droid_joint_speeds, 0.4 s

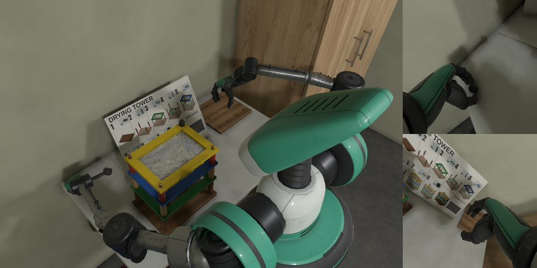R joints 94 74 -86 111 71 -66 40, 509 -303 265, -4 1 -100, 100 2 -4, 46, tips 15 16 125, 24 77 125, 6 77 125, -10 41 66, -22 39 60. L joints 65 27 -70 37 67 -36 2, 687 278 20, 1 1 -100, -99 14 0, 36, tips 15 -21 124, 24 -72 125, 7 -73 125, -10 -40 66, -21 -39 59. Torso joints 313. Base. Camera -162 498 1139, 49 -50 -71, -70 -71 2

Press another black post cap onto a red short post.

[0.00, 0.00, 0.00, 0.00, 0.00, 0.00, 0.00, 0.52, 0.000, 0.000, 0.000, 0.000, 0.000, 0.000, 0.000, 0.000, 0.000, 0.000, 0.000, 0.000, 0.000, 0.000, 0.000, 0.00, 0.00, 0.00, 0.00, 0.00, 0.00, 0.00, 0.85, 0.000, -0.022, 0.000, -0.001, 0.026, 0.000, 0.000, 0.024, 0.000, 0.000, 0.000, 0.000, 0.000, 0.000, 0.000, 0.000, 0.000, 0.000, 0.000]
